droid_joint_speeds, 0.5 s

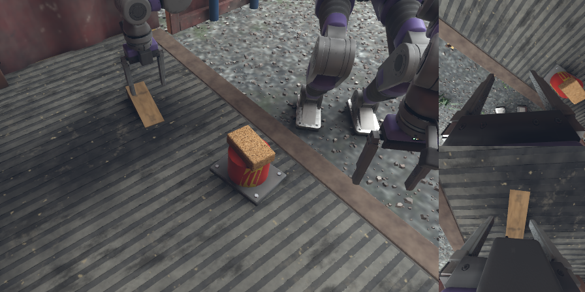R joints 51 69 158 9 82 -89, 223 -600 98, -3 -2 -100, 61 -79 -1, 80. L joints -20 60 118 -5 77 20, 566 -53 211, 0 0 -100, 0 -100 0, 80. Torso joints 25. Camera 955 -291 691, -66 -9 -74, -14 99 0

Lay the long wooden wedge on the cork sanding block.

[0.07, 0.17, -0.06, -0.10, 0.00, -0.02, 0.00, 0.00, 0.00, 0.00, 0.00, 0.00, 0.00, 0.00, 0.000]
